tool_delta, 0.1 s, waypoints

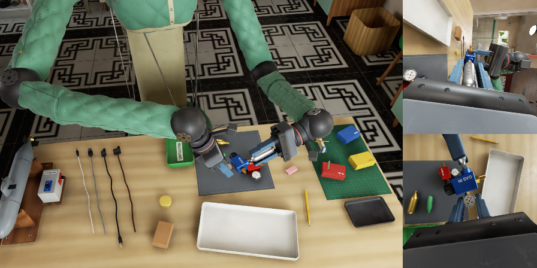R 60 786 547, 49 87 -3, 26 -18 -95, 27. L 143 766 571, -88 23 -41, -31 -94 14, 31. Camera 920, -1 76 65, 100 2 0

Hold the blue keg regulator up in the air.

R500500500501500500473 L500500500500500493500
